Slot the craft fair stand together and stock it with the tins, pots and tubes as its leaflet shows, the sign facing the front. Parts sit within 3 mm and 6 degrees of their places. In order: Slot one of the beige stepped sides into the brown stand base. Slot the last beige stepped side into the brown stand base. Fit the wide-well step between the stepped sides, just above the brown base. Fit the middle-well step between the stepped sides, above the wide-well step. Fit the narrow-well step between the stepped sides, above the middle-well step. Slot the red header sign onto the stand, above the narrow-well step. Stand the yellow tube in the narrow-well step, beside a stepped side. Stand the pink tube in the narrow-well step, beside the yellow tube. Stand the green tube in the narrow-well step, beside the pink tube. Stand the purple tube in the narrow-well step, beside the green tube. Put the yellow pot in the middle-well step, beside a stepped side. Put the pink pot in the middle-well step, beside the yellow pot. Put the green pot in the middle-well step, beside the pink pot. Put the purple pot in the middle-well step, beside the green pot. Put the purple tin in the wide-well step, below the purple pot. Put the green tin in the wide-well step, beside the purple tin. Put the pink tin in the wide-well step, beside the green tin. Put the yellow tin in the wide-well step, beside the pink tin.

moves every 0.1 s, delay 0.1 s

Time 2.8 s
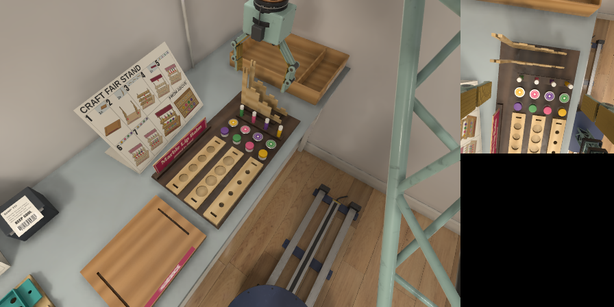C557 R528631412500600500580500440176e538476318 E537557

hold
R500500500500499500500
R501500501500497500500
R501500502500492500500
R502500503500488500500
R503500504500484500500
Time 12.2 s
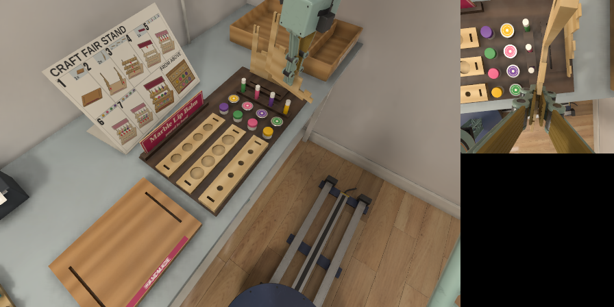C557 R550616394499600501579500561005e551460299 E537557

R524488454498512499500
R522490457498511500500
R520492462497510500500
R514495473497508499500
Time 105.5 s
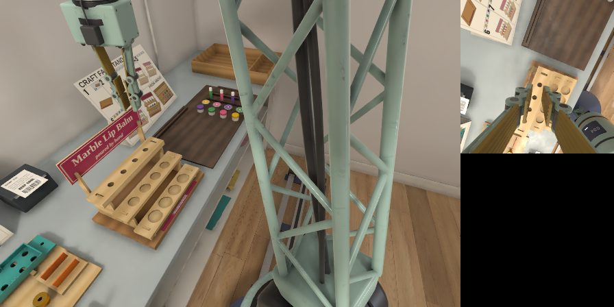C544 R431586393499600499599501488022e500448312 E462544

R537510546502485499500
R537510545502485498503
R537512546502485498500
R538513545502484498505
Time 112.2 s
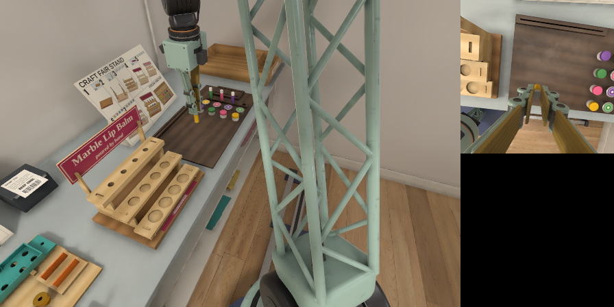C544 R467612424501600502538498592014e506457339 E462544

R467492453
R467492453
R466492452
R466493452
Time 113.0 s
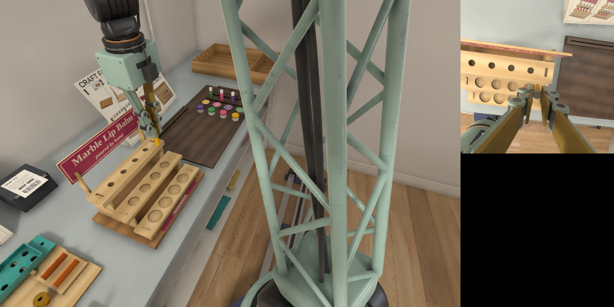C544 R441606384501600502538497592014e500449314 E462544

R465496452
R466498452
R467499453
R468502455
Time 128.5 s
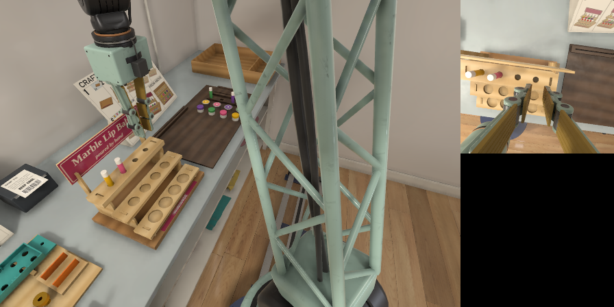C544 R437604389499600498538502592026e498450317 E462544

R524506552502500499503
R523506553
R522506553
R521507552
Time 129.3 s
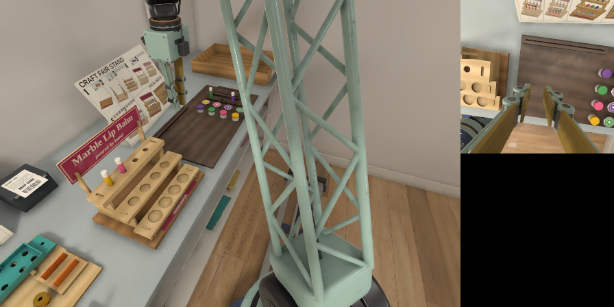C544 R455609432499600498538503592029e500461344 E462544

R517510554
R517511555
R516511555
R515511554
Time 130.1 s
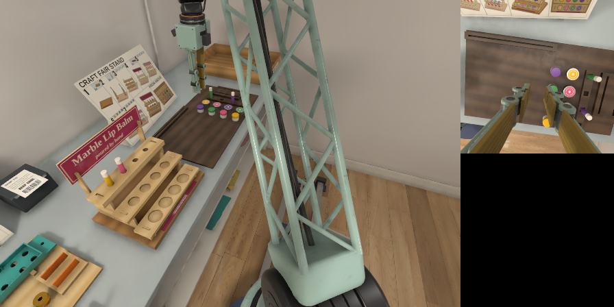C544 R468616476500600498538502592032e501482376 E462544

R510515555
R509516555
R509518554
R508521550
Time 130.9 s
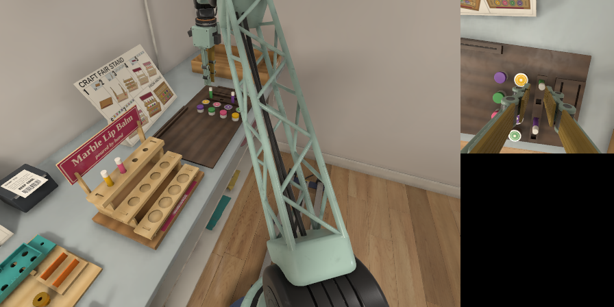C544 R475630515500600498538502592032e503516406 E462544

hold
hold
hold
hold
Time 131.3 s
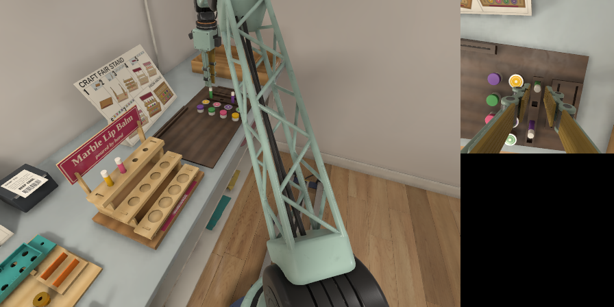C544 R475632517500600500538500593032e502517406 E462544

R500506500
R500512500
R500520500
R499523500
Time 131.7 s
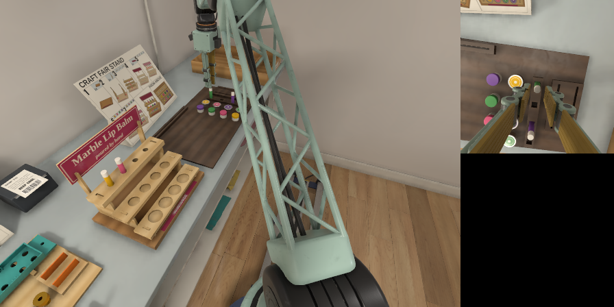C544 R475634517500600500538500593032e502518407 E462544

R499520500
R500513501
R501505501
R500502500
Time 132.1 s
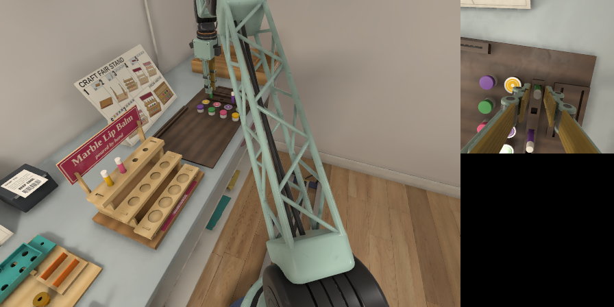C544 R475642517500600500538500593032e502521408 E462544

hold
R500499500500500500468
R500500500
hold
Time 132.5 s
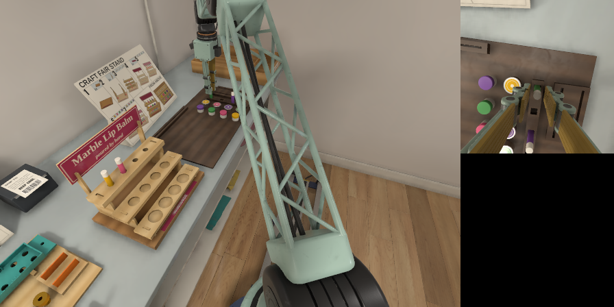C544 R475642517500600500538500593031e502521408 E462544

hold
hold
hold
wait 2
R500494500
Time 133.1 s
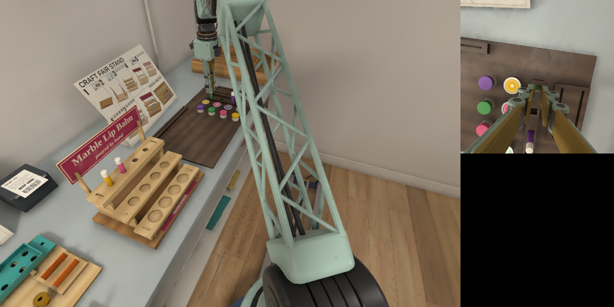C544 R475642517500600500538500593014e502521408 E462544

R500487499
R500479493
R498476485
R496474470
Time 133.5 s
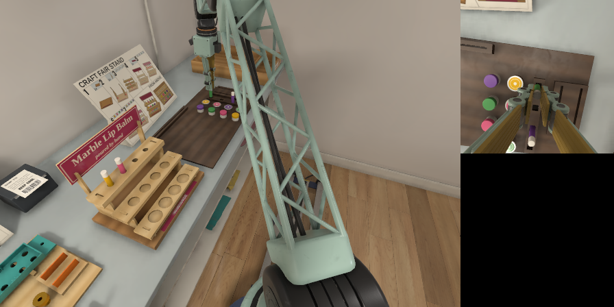C544 R475636515500600500538500592014e502518407 E462544

R494475458
R493477449
R491480446
R490483446
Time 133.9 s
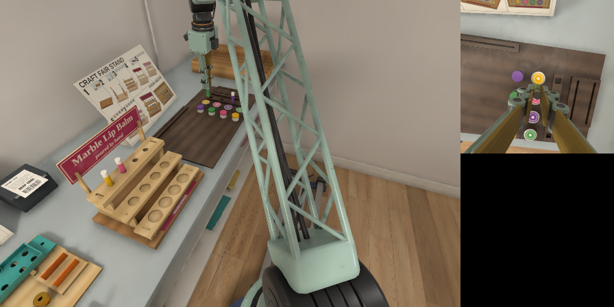C544 R473627498500600502538498592014e502499393 E462544

R489483446
R488484446
R488485445
R487486446
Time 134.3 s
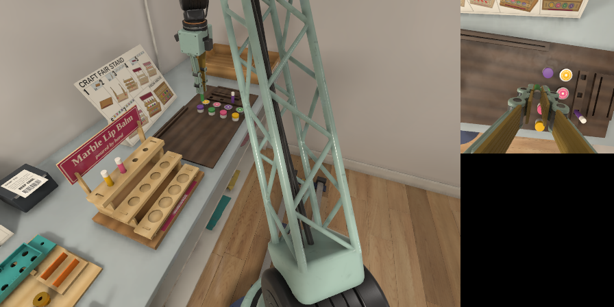C544 R468620476500600503538498592014e501482376 E462544

R485486446
R485487447
R484488447
R483489447
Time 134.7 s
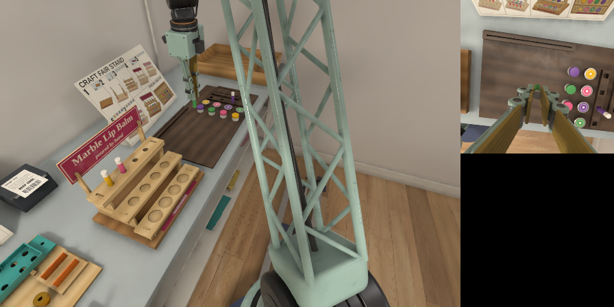C544 R463615453500600502538498592014e500470360 E462544

R481489447
R480489447
R480490447
R479490448
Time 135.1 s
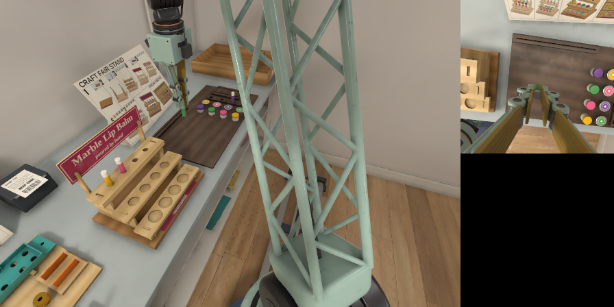C544 R455611431500600502538498592014e499461344 E462544

R477491448
R476491448
R475492449
R474493449
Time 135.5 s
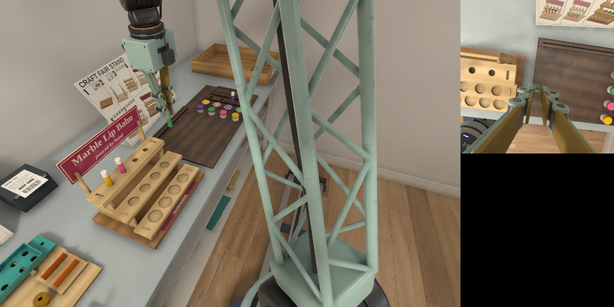C544 R446607410500600502538498592014e499454329 E462544

R473495449
R473496450
R472498451
R472501455
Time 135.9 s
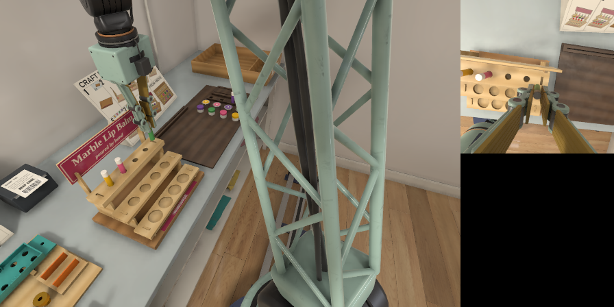C544 R436605389501600502538498592014e497450316 E462544

R475505460
R482508473
R490509485
R495507495
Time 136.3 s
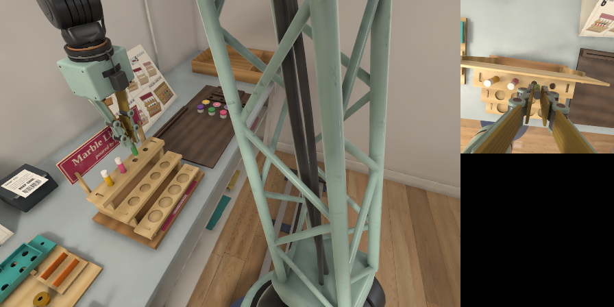C544 R427607374501600502538498592014e494449310 E462544

R498503499
hold
hold
hold
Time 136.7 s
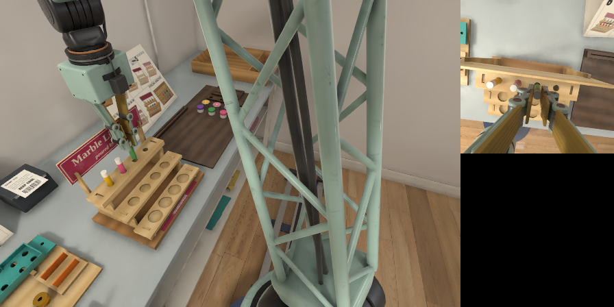C544 R427608373500600500538500592014e494449310 E462544

hold
R499503500
R499506500
R499508501
R500507500
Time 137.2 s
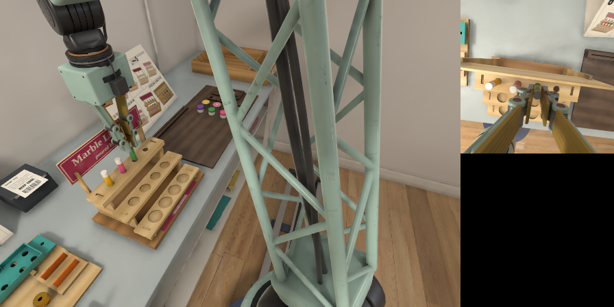C544 R426610373500600500538500593014e493450311 E462544

R500507500
R500508500
R500509500
R500508500
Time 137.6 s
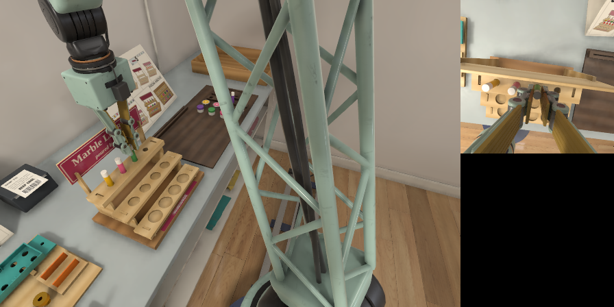C544 R426613374500600500538500593014e491451313 E462544

R500505500
hold
hold
R500502500500500500511
hold
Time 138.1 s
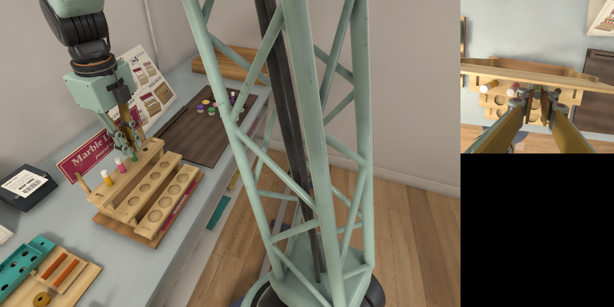C544 R426614374500600500538500593014e490451313 E462544

hold
hold
hold
hold
R500496500
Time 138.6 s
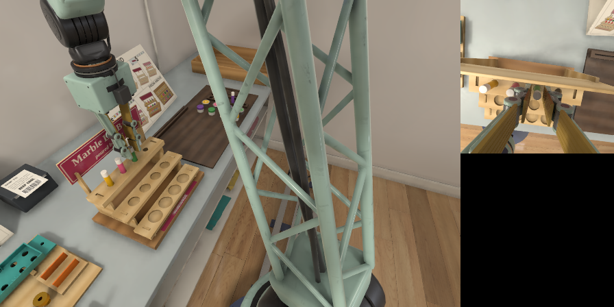C544 R426615374500600500538500593026e490451314 E462544

R500490500
R503482504
R507476511
R514477524
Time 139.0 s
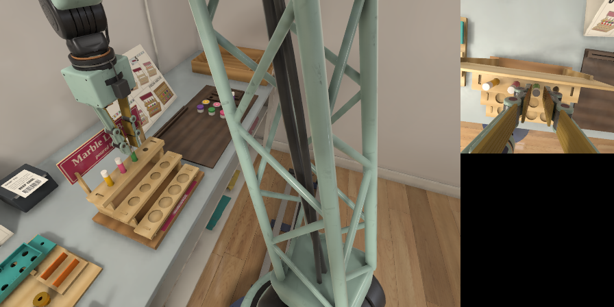C544 R427610375500600500538500593026e492450312 E462544

R522486537
R527495547
R529499550
R530502550
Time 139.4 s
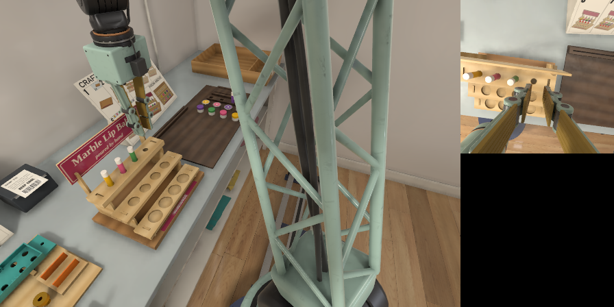C544 R436604390499600499538501593026e497450316 E462544

R530504549
R529505550
R529506549
R530507549502500498503
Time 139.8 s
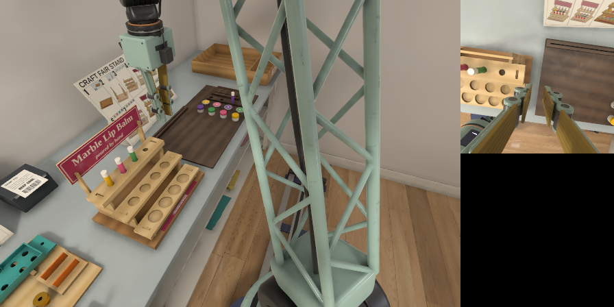C544 R448605410499600498538502593026e500453327 E462544

R530507549
R529508550502500499504
R530508549
R530509549
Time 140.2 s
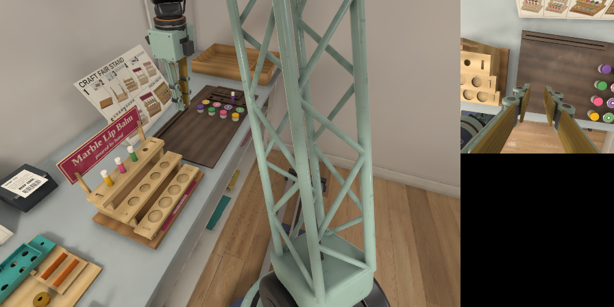C544 R460608430499600498538502593030e502458340 E462544

R529510549
R529511550
R529511549
R530511549503500499503
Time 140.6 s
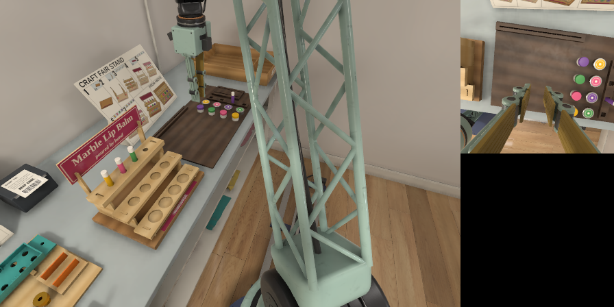C544 R471612450499600498538502593030e505465355 E462544

R529512549
R529512549
R529513549
R529514549
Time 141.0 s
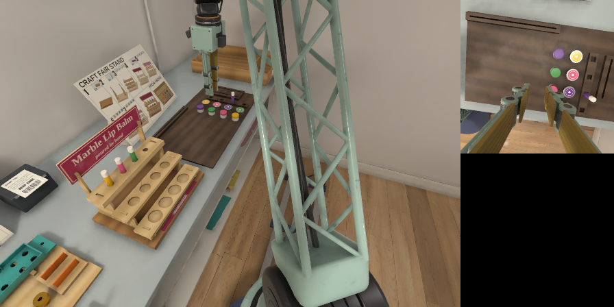C544 R483616470499600498538502593033e509474369 E462544

R529516549
R529517548
R529518547
R526519545
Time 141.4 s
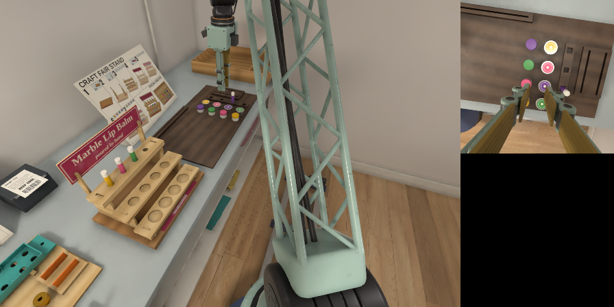C544 R495622489499600498538502593033e514486383 E462544

R524521541
R519521532
R512518519
R505512509
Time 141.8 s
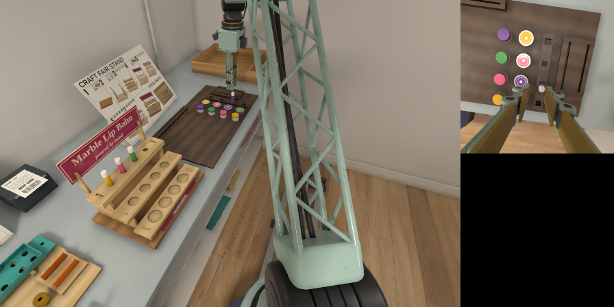C544 R503630504499600498538502593033e518499396 E462544

hold
hold
hold
hold
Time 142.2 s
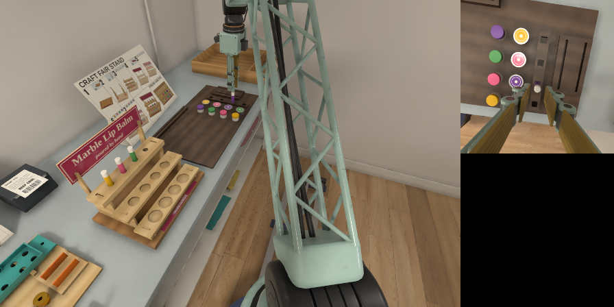C544 R504631506500600500538500593033e519501398 E462544

R500506500
R500512500
R500520500
R500523500
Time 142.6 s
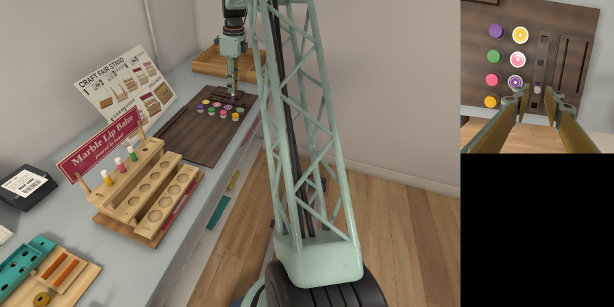C544 R504635505500600500538500593033e518501398 E462544

R500520501
R500514500
R500506500500500500500
hold
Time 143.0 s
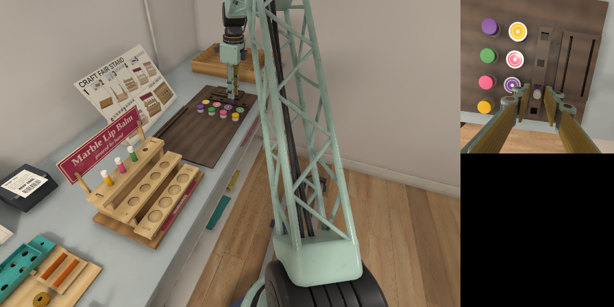C544 R504642506500600500538500593033e518505401 E462544

R500500500500500500467
hold
hold
hold
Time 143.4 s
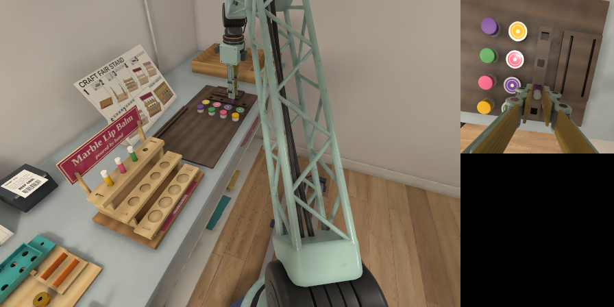C544 R504642506500600500538500593015e518505401 E462544

hold
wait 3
R500494500
R499487499
R497479495
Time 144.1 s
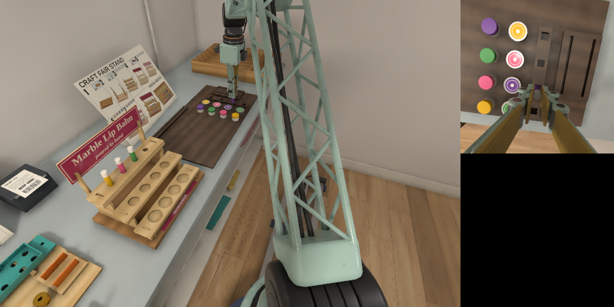C544 R504642505500600500538500593014e518505400 E462544

R493475488
R485473475
R478474464
R473477457
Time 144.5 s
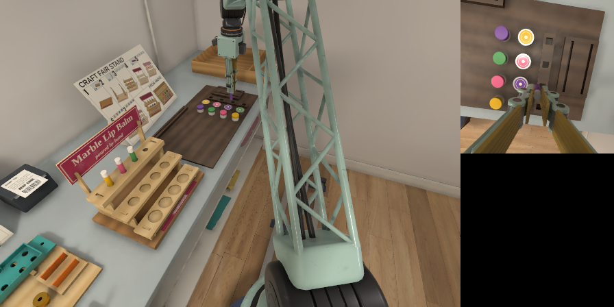C544 R501632500500600501538499593014e517497394 E462544

R472479455
R472481453
R472482453
R471484453
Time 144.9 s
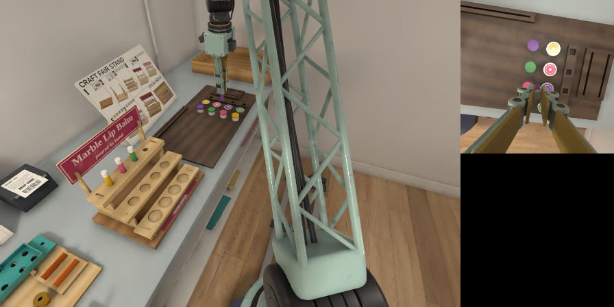C544 R490624482500600502538498593014e512482379 E462544

R471485453
R471486453
R471486453
R471487452
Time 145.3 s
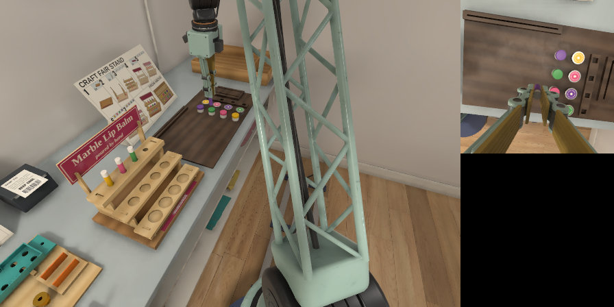C544 R478617463500600502538498593014e507471364 E462544

R471487452
R471488453
R470489453
R470490452
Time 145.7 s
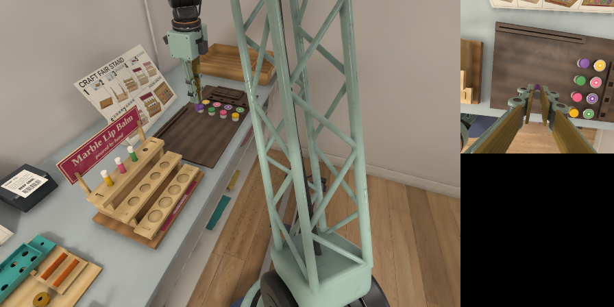C544 R466612443500600502538498593014e503463350 E462544

R470489451
R471490452
R471491452
R470493452
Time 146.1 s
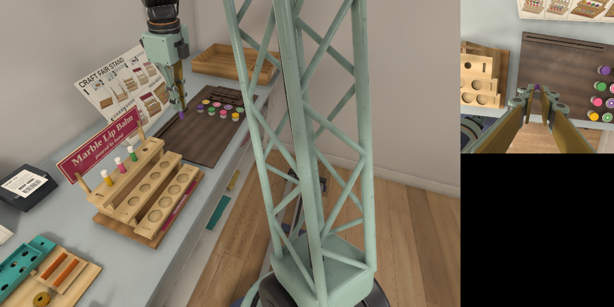C544 R454608423501600502538498593014e500456336 E462544

R469494452
R470495452
R471497452
R472501455
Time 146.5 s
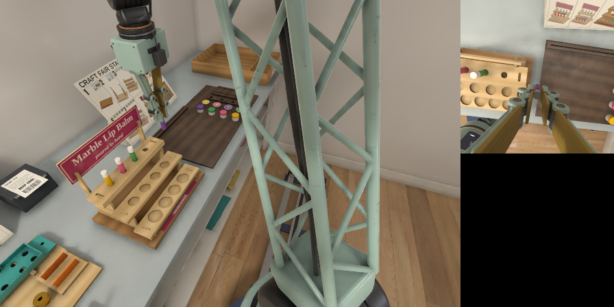C544 R442605403501600502538498593014e498452323 E462544

R475505461
R483508473
R490509485
R496507495
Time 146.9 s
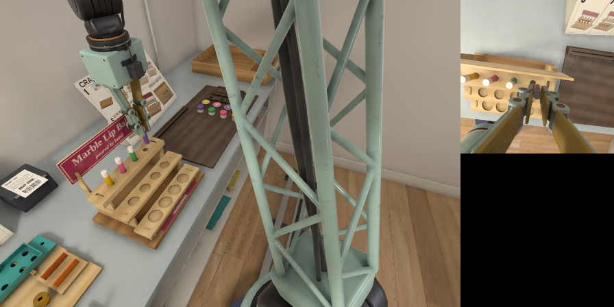C544 R433606387501600502538498593014e495450316 E462544

hold
hold
hold
R500503501
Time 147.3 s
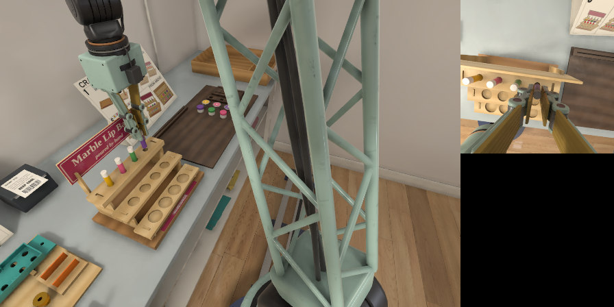C544 R432608385500600500538500593014e494451316 E462544

R500506501
R500507500
R500507500
R500507500
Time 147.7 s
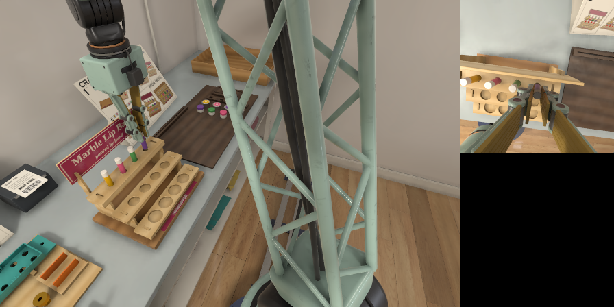C544 R432610386500600500538500593014e493451317 E462544

R500509500
R500508500
R500508500
R500504500
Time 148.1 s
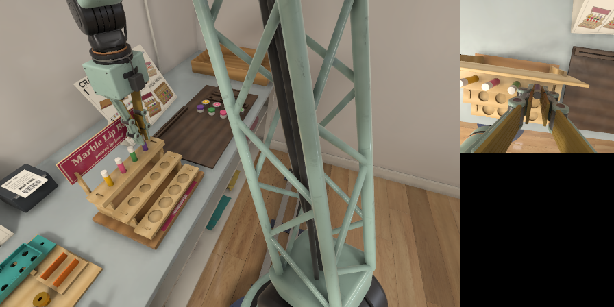C544 R432613386500600500538500593014e492452319 E462544

R500502500
hold
hold
R500500500500500500511
hold
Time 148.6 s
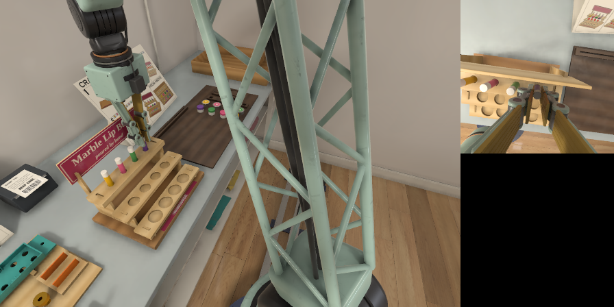C544 R432615386500600500538500593014e492453319 E462544

hold
hold
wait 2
R500497500
R500491500
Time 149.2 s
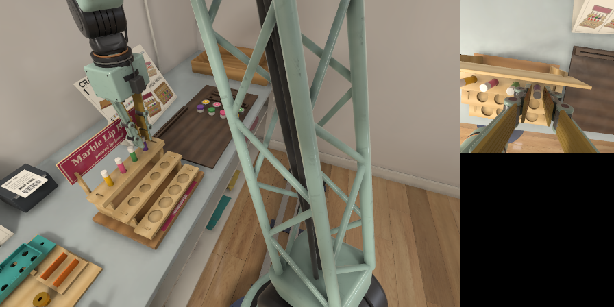C544 R432615386500600500538500593026e492453319 E462544

R503482504
R508475510
R518479520
R528490532
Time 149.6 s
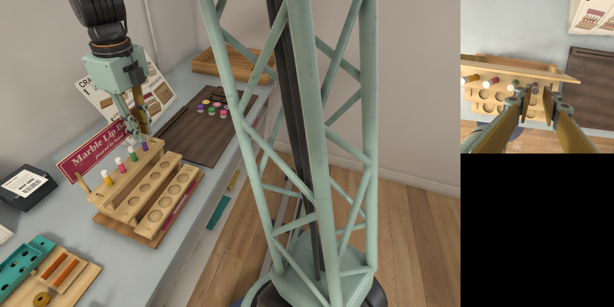C544 R433608387500600500538500593026e495451317 E462544

R535501541
R538506543
R538508542501500499505
R537511542
